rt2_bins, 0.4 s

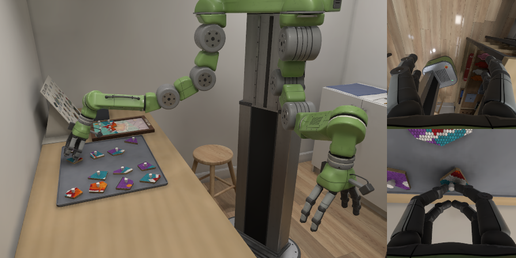R 612 -513 41, 47 -17 -87, 33 94 0, 8, tips 18 -12 147, 18 12 147, -18 7 144, -18 -7 144. L 336 464 97, 0 0 -100, 93 -36 0, 126, tips 18 74 147, 18 -74 147, -18 -74 147, -18 74 147. Base. Camera 1050 674 601, -66 -66 -37, -71 71 -1

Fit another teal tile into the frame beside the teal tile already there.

0 128 128 149 128 128 128 255 128 128 128 128 128 128 128 128 128 128 128 128 128 128 128 128 128 128 0 128 128 128 128 128 128 128 128 128 128 128 128 128 128 128
